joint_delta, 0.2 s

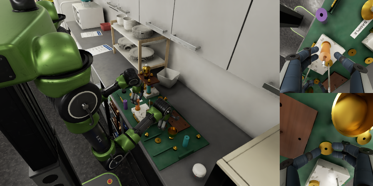R joints -16 5 102 10 -67 164, 539 -71 1039, 2 1 -100, -86 -51 -2, 24, tips 0 -21 130, 12 20 130, -12 20 131. L joints -18 -1 123 -27 -93 -141, 461 145 1115, -3 -2 -100, 87 49 -3, 40, tips 0 29 145, 12 -28 146, -12 -28 147. Torso joints 827. Base. Camera 82 -623 1856, 36 70 -62, 89 -46 -1

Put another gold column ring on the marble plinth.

R480506573541408450485t500507497i500495498m500495498 L538485569486445483500t500500500i500500500m500500500 B500500500
